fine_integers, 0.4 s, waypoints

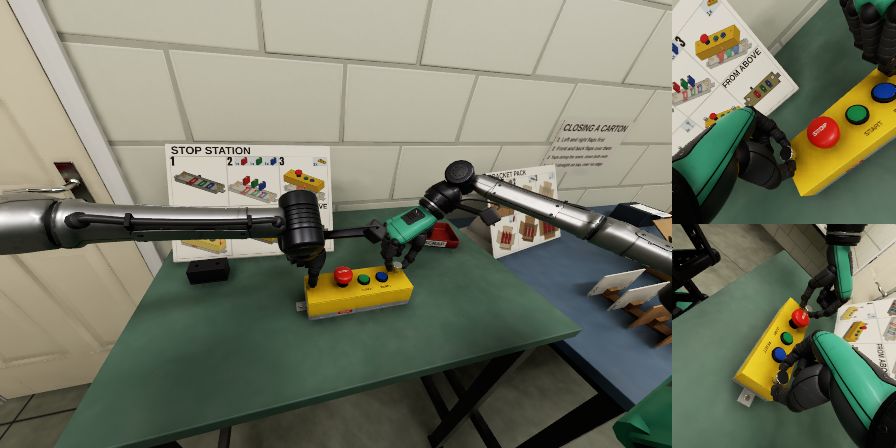R 450 -317 957, 1 0 -100, 8 100 0, 10, tips 14 29 124, 15 65 126, 6 43 73, -10 40 65, -21 39 59. L 477 -127 956, 0 0 -100, -96 27 0, 7, tips 14 -31 124, 18 -61 124, 7 -44 69, -10 -41 62, -21 -40 56. Base. Camera 153 -34 1297, 78 -33 -53, -36 -93 5
45039,-31685,95700,1304,31318,70,990,1446,2920,12448,1537,6500,12566,597,4321,7319,-986,4007,6477,-2130,3905,5851,47709,-12706,95622,18976,-25001,11,689,1407,-3075,12353,1757,-6135,12437,650,-4393,6938,-991,-4096,6180,-2113,-4019,5589,0,0,0

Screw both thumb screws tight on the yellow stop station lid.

44960,-31559,95704,3352,31174,81,0,1747,5474,11490,1936,4086,11587,589,4334,7093,-990,4008,6325,-2091,3922,5656,47701,-12688,95700,17315,-26223,-42,0,1877,-6066,11164,2072,-3457,11162,650,-4398,6565,-980,-4131,5755,-2117,-4056,5298,-2,-3,1
